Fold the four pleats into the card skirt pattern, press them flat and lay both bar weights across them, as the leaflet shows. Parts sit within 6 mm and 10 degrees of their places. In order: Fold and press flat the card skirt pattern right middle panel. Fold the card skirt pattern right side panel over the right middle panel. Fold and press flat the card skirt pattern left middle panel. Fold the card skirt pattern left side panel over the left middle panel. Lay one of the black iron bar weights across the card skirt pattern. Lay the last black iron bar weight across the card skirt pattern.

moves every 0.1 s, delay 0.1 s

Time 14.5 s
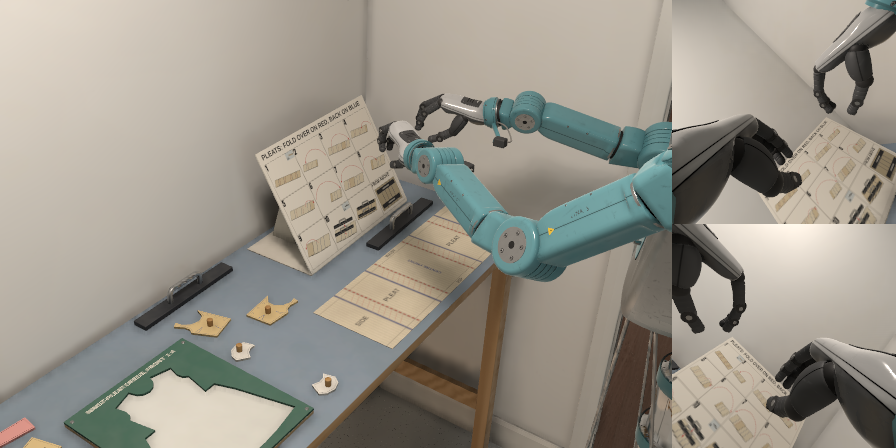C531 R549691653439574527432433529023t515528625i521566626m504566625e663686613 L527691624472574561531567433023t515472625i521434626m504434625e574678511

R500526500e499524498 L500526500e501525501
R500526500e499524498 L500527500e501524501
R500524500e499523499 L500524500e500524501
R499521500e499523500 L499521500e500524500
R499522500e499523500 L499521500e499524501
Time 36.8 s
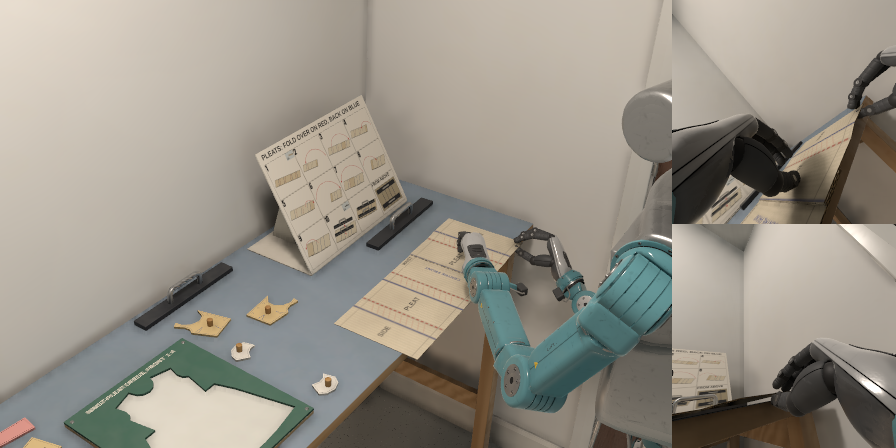C531 R608764655417511555530426560006t512535624i521553624m504559626e699752586 L574760635492571570508571430021t515470624i521434626m504434625e585745513

hold
Rm500494498 Lt501524502
Lt501525502
R498498499t507512497
R497495498499499500500 Lt501526502
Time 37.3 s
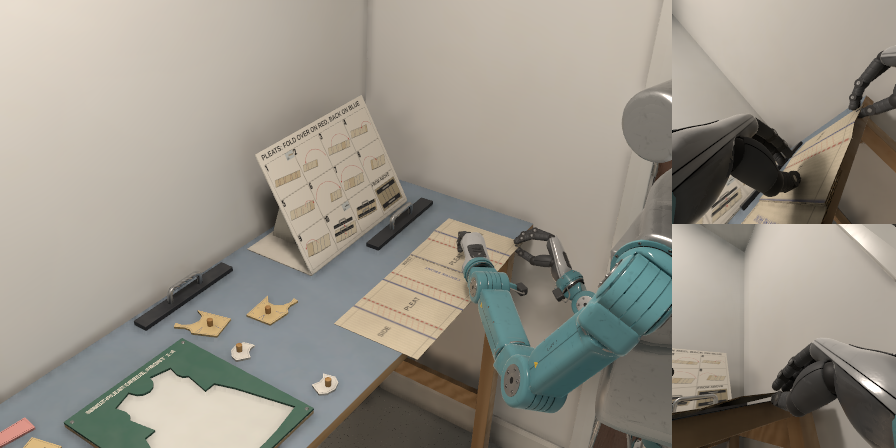C531 R608764655417511555530426560004t512536624i521550623m504560626e699752586 L574760635492571570508571430021t515471624i521434626m504434625e585745513

R495492496501499499500
R494490495504499497500t508511497
R494488494507499494500t510519493i500495498m501489496 Lt501525501
R493486493510499492500t511529486i499488493m501485492 Lt502524501
R492486491513499491500t512531484i499487493m501483492e505498506
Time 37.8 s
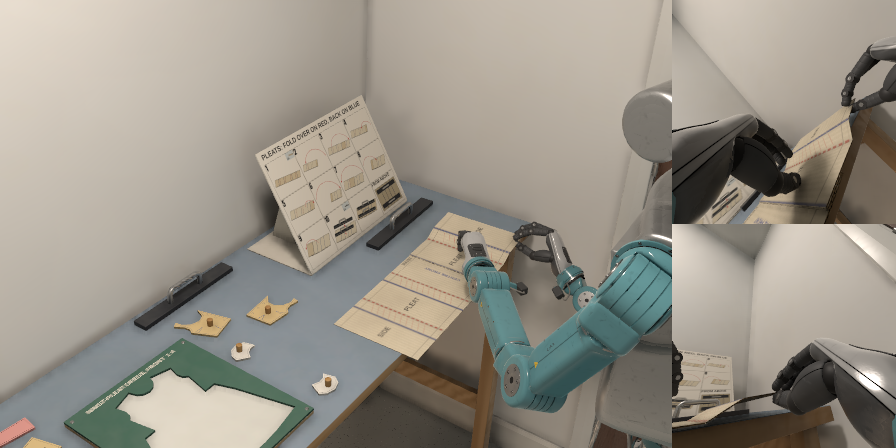C531 R606758653418512556524418552000t511539623i520546621m504561626e700751586 L574760635491571570508571430023t514472624i521434626m504434625e584745513

R491487490514499490500t512531484i499489494m501481491
R491490489515500489500 Lt502524501
R490493487515500489500
R489498487515499489500t512529485
R490504488514499489500
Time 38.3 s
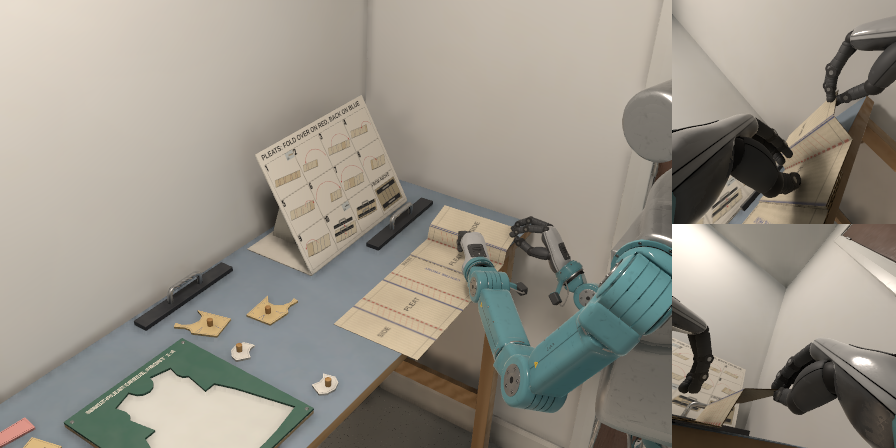C531 R602753647420511559507404527000t512541623i522547621m507557625e702751588 L574760635491571570508571430023t515472624i521434626m504434625e585745513

R491510489513500490500 Lt503523501
R491513490511500491500t512529485i498486493m498487493
R493515492509500493500
R494515495507499494500
R495515496505499496500t512530484i500483491m501493496
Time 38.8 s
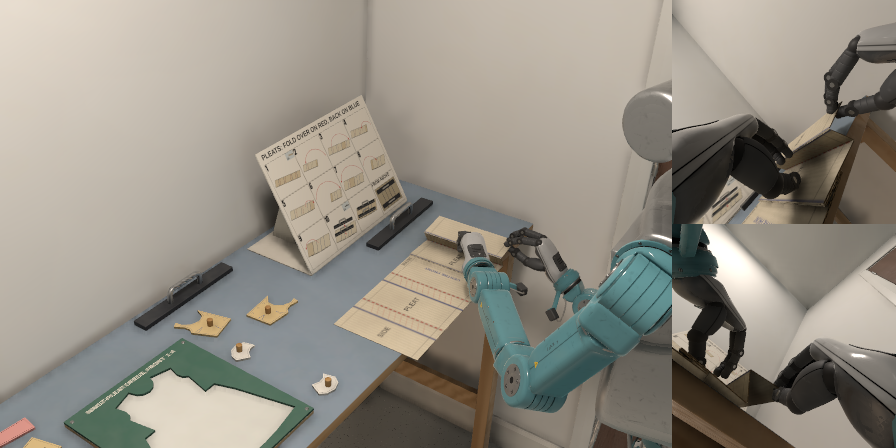C531 R599759642421510561494401508000t513540623i519550623m504552623e700751590 L574760635491571570508571430022t515472623i521434626m504434625e585745513

R496514497 Lt503523502
R496514498t506516494i500490496m500498499
R497514499t499500500i500499500m499501501 Lt503522502
R497513500500501499500t499499500i500500499m499502501
R497510500t499499499i500500499m499503500
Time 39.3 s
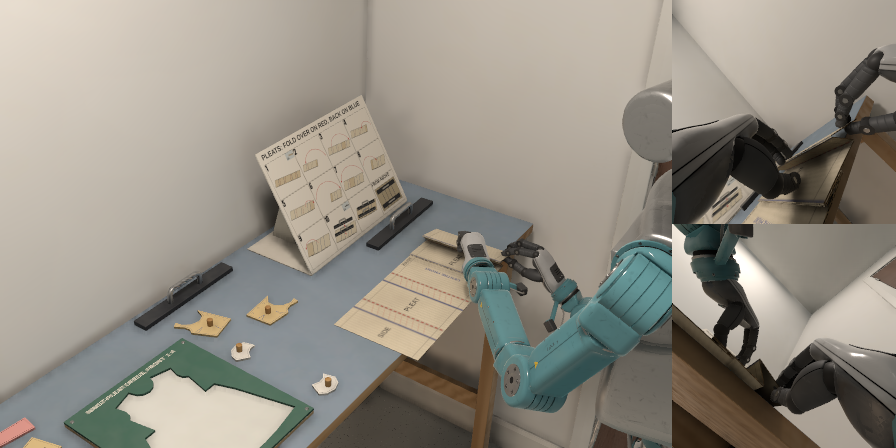C531 R598764641421510561493400506000t514537624i519553624m504552623e697752590 L574760635491571570508571430023t515472623i521434626m504434625e584745513

R496507498t499500499i500500499m500504500 Lt504522502
R494507494t499498499i500500499m500504500
R492507491t500495501i501504500m500506501
R490505488t501495501i502505500m500506501
R491503488t502502502i502503501m500498502 Lt504521503
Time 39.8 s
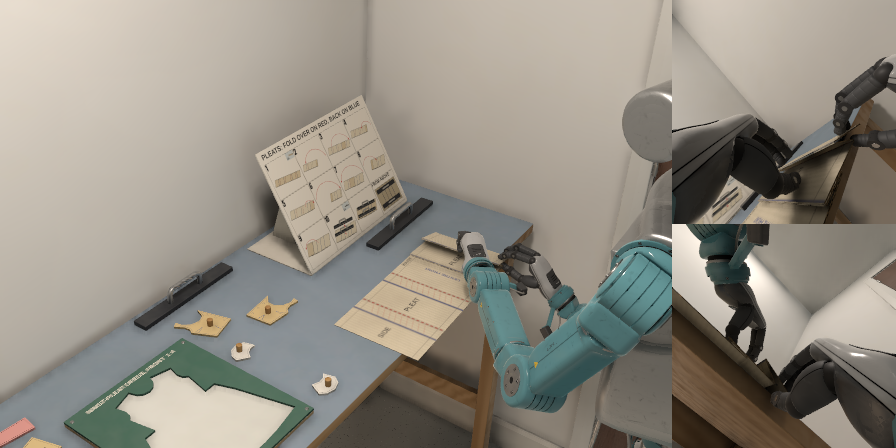C531 R596766638422510561493400506012t514534624i519562625m504559624e695752589 L574760635491571570508571430023t515472623i521434626m504434625e584745513

R493502491i502502501m501498502
Rt501505500i501501500m501502500
R498503499t501506500
R499504500t500504500i500498500m500497499
R500504500t501513495i499489497m500491498
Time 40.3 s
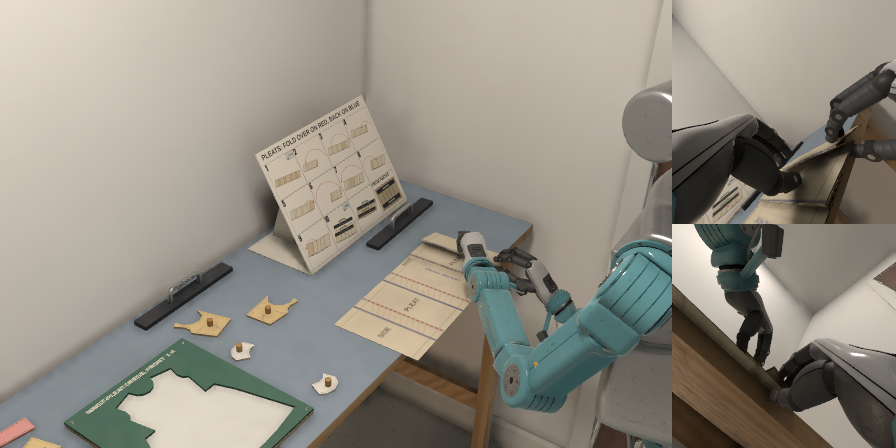C531 R594767635422510561492400506009t515540625i521566626m504562626e693753587 L574760635491571570508571430022t515472625i521434626m504434625e584745513

R500503500t503524488i499480493m500487495
Rt505531482i499476490m501484493 Lt503521501
Rt505528484i499481492
hold
Ri499483493
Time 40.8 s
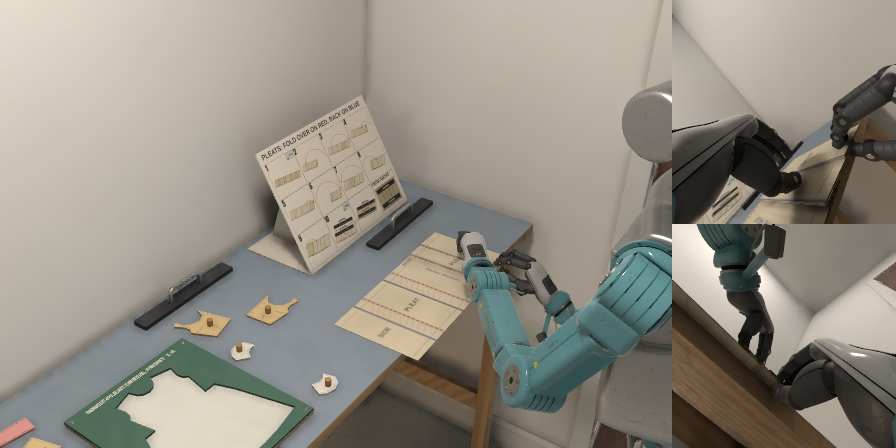C531 R594768635422510561492400506000t515545623i521558624m505558625e693753587 L574760635492571570508571430022t516471624i521434626m504434625e584745513

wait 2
Rt503521489i500487495m499488495
Rt502518491i499489496m499490495
hold
Rt503520490 Lt502520502
Rt504523488i500486494m501488494
Rt504526486i500484493m501487494
Rt504528485i499483492m501486493 Lt501520502
hold
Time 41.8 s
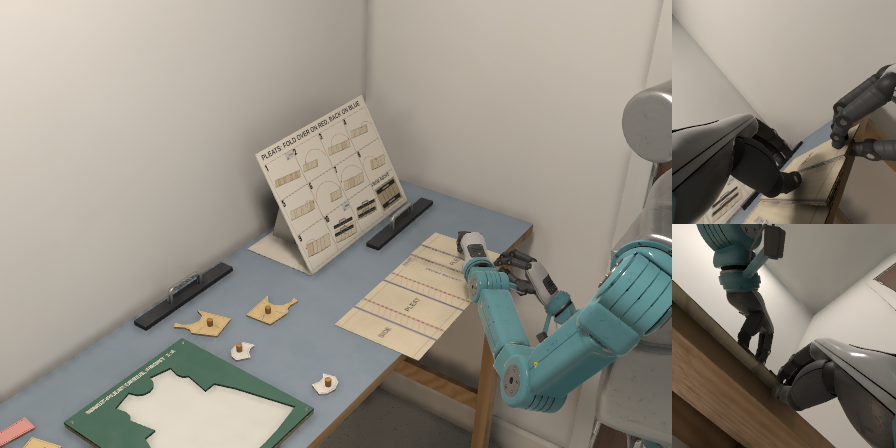C531 R594768635422510561492400506000t515544623i521558624m504558625e693753587 L574760635492571570508571430022t516471624i521434626m504434625e584745513

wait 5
Lt500520502
Rt502514494i501492497m500493497
R500499501t501500500i500499500m500499500
R500498501t500499500i500501500m500501500
R500498501t500499500i499502500m500502500
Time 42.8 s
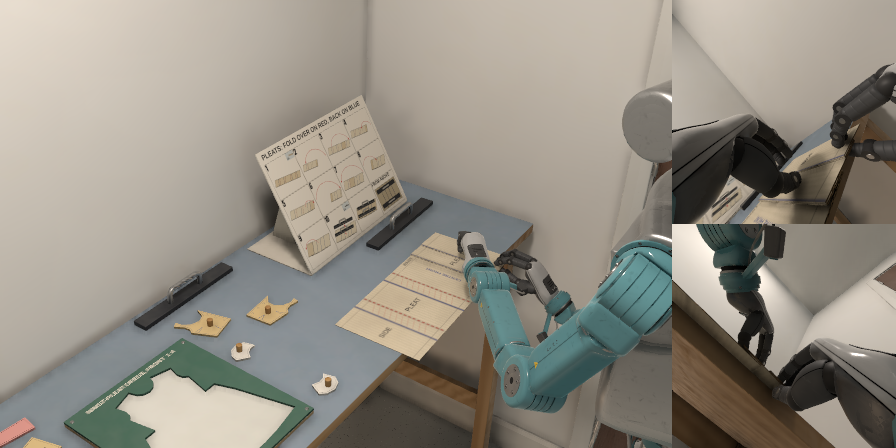C531 R594767635422510561492401506002t515542623i519559624m504558626e693753587 L574760635492571570508571430022t516471624i521434626m504434625e585745513

R499498499t500499500i499502500m500502500
R497499497t500498500i500502500m500503500
R495500493500499500500t500498499i500502499
R493501491m500501499
R493501492t502507498i502497500m501494498
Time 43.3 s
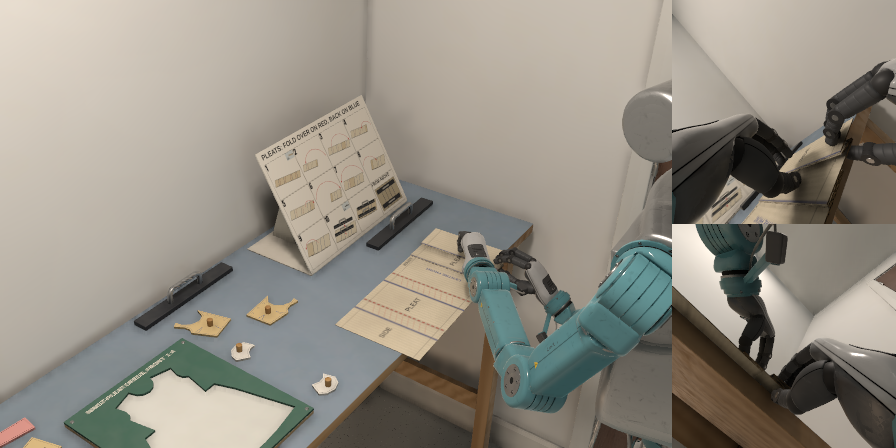C531 R592766633421510561492400506009t514539623i519563623m504564626e693753586 L574760635492571570508571430022t516471624i521434626m504434625e585745513

R495501494t502515496i502492499m501491497
R497501497
Rt503514495i500494498 Lt500519502
R499501499t504516493i499492497m500495498
R499504499t504519491i499490496m500494497
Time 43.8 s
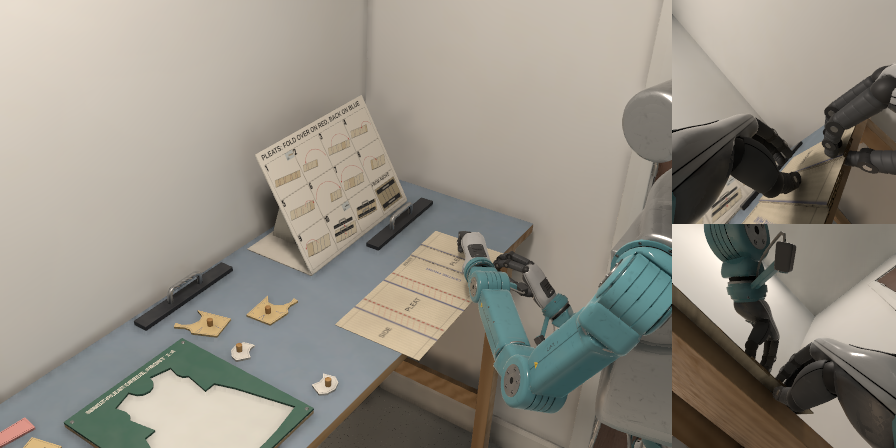C531 R591767631421510561492401506000t514544622i521559624m504559625e692753585 L574760635492571570508570430022t515472624i521434626m504434625e585745513

R499506499t505521489i500488495m500492496
R499508499t505524488i500485494m500491496
R499508499t505526486i499482493m501490496
Rt505524486i499481492m501489495
R499506499499500498500t505523487
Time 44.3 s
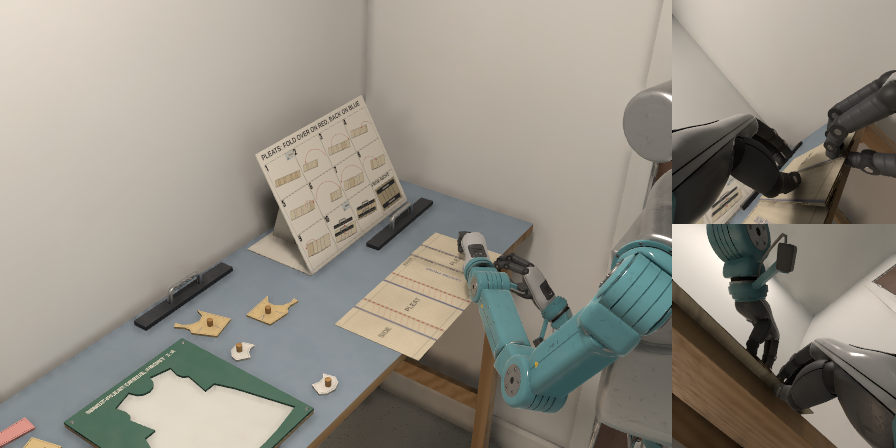C531 R591768631421509561493400505000t514547621i521561624m504560625e690753586 L574760635492571570508571430022t515471624i521434626m504434625e585745513

Rm500487494
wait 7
Lt500519502
Ri497480490
hold
hold
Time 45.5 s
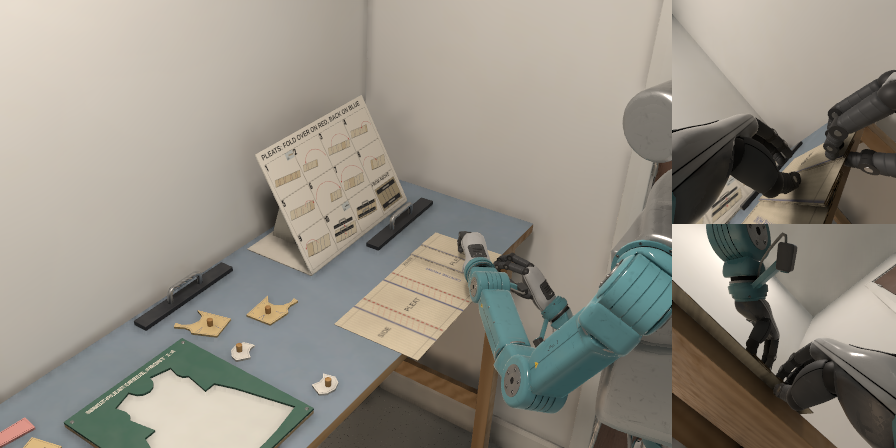C531 R591768631421509561493400506000t514547621i520560624m504560625e690753585 L574760635492571570508571430022t515471624i521434626m504434625e585745513

Rt505517491i501484494m501491496
R500502500t502506498i502494499m501497499
R500499500t501500500i501500500m500501500
R499496500t500499500i500501500
R499495500t500499499i500502500m500502500
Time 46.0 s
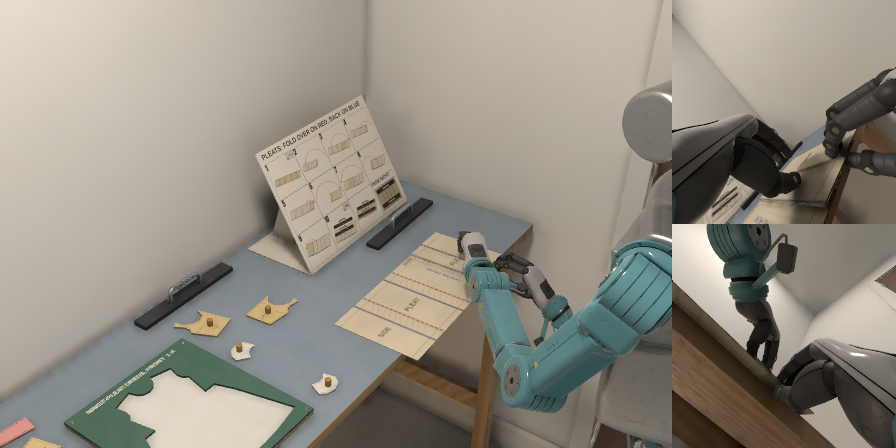C531 R591767631421511561492401506003t513544622i519562624m504562625e692753585 L574760635492571570508570430022t515471624i521434626m504434625e585745513

R502495499t501499499i500503500m500502500
R506496497t501499499i500503500m500503500
R512496494i500501500 Lt499518502
R517496491t501501499m500503500e518496496
R517491489t502494500i501501501m500501500e522495499
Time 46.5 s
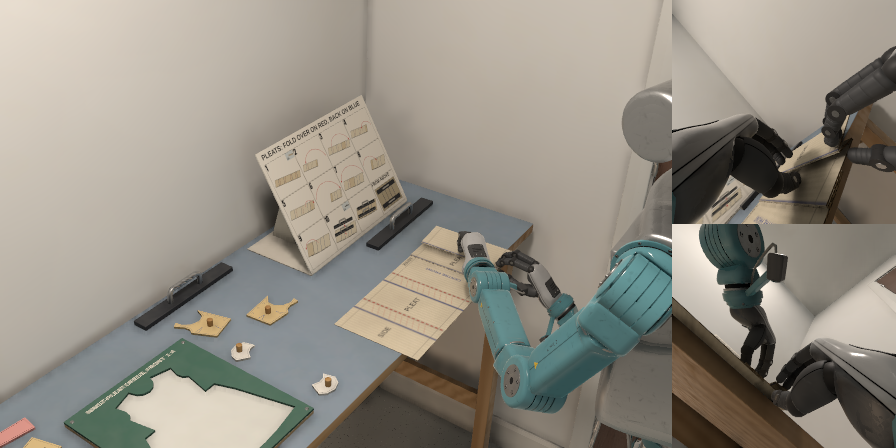C531 R596765628421511561492401506010t514539622i520564624m504565625e697752583 L574760635492571570509570430022t515471624i521434626m504434625e585745513

R513488489499499499500t501490502 L499509500
R503485494497494494500 L499501500
R495484499495490490500t500495501 L499491500
R490482501493488489500 L499480500
R488481500493488488500t500498500 L499474497t500501501i500502500m500501500
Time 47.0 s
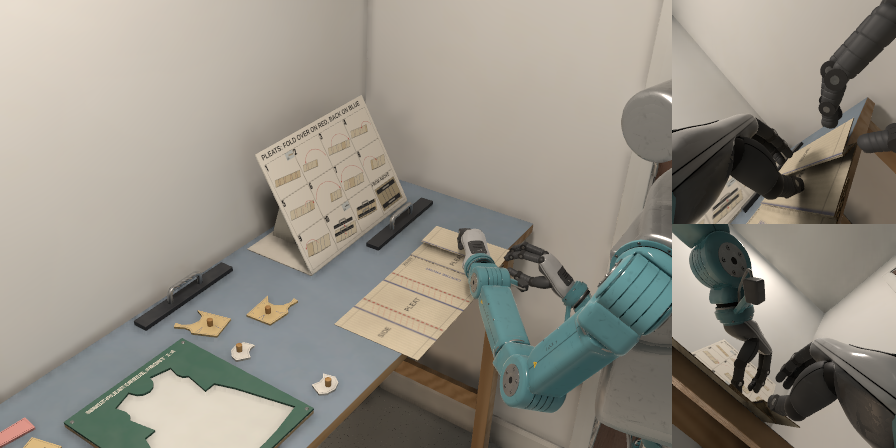C531 R596757625417524550479403512021t515529624i520565625m504566625e709748585 L574756635492572569509569428037t514486626i521434626m504434625e584745513

R486481501494487488500i501500500 L498480485505499501500t501485498i500504499m500502499
R485483501494487488500 L496493471510498502500t502475495i500508497m500504498
R478487500493490487500 L495501457515497502500t501489498i500501500m500501500
R470493498494492485500 L494502450517496503500t501491498i500503500m500502500
R462499497494493484500 L494503447518495503500t501490497i500506498m500503499
